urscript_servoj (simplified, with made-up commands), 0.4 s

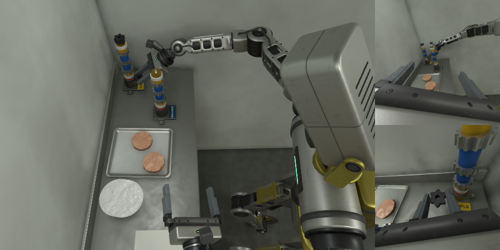R joints 81 67 -92 69 -56 29 -41, 626 -436 110, 77 30 -57, 36 -93 1, 38. L joints 19 37 -7 132 -81 57 -54, 370 68 265, 25 -97 -7, -89 -20 -42, 110. Torso joints 376. Base. Camera 344 304 930, 6 -54 -84, -99 -11 0
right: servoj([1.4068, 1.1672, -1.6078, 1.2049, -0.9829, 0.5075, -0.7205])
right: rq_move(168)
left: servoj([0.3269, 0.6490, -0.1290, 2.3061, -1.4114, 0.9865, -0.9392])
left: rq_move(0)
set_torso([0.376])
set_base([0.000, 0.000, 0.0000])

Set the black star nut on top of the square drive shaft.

right: servoj([1.5783, 1.3973, -1.5786, 1.4655, -1.1274, 0.6812, -0.5484])
right: rq_move(254)
left: servoj([0.3271, 0.6494, -0.1289, 2.3066, -1.4124, 0.9864, -0.9379])
